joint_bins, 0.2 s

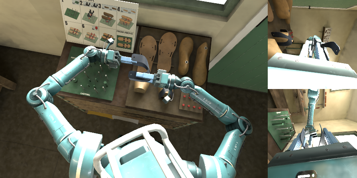R joints 57 32 -65 108 -54 27 -156, 411 94 1132, -1 100 -1, -14 1 99, 72. L joints 70 57 -82 88 -4 58 -23, 492 130 1097, 2 -100 0, -19 0 98, 24. Torso joints 438. Base. Camera 137 66 1951, 25 5 -97, 19 -98 0

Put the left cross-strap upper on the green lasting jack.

128 128 128 128 128 128 128 144 128 125 128 130 127 124 129 55 128 128 128 128
